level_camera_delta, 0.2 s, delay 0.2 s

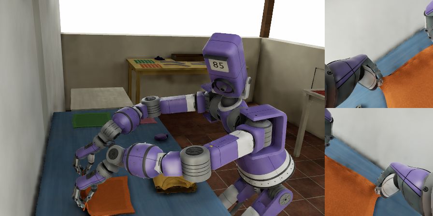R -314 696 1119, -10 99 -2, -96 -10 -26, 2, tips 16 42 122, 20 59 125, 4 59 126, -13 54 121. L -258 696 918, -11 99 -3, 96 11 27, 0, tips 16 -44 121, 21 -59 125, 4 -57 124, -13 -54 122. Base. Camera 1560, 1 32 95, 100 -5 0

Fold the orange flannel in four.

R511488503499500504498t501510497i500490497m499496498r500500500 L512488502499500504500t500492497i500509497m501503499r500501500
